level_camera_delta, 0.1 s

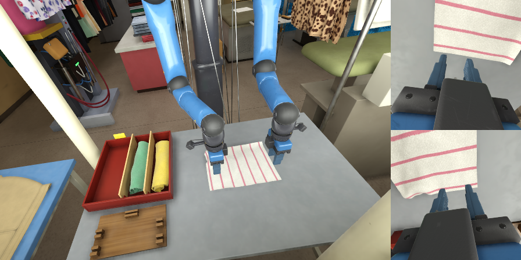R 10 625 472, 0 100 1, 11 1 -99, 36. L 249 626 498, -1 100 1, -11 -1 99, 36. Base. Camera 708, -8 66 75, 99 12 0

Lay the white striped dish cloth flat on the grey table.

R501499475499500500500 L505499475499500500500 B500500500
